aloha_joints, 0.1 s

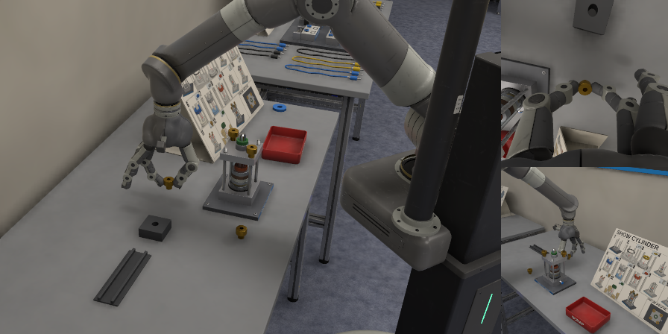R joints -67 40 -25 94 4 60 -36, 444 441 71, 0 -1 -100, 59 81 -1, 19, tips 0 -21 176, 30 96 176, 0 21 177, -30 96 176. Torso joints 705. Base. Camera -653 909 824, 72 -46 -51, -51 -86 6
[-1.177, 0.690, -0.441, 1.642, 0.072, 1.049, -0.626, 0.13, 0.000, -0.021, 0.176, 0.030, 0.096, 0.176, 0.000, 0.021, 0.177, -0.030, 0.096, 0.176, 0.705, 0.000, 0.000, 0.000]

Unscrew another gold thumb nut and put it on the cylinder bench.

[-1.174, 0.706, -0.436, 1.659, 0.105, 1.001, -0.628, 0.03, 0.000, -0.013, 0.173, 0.030, 0.096, 0.175, 0.000, 0.007, 0.173, -0.030, 0.095, 0.176, 0.705, 0.000, 0.000, 0.000]
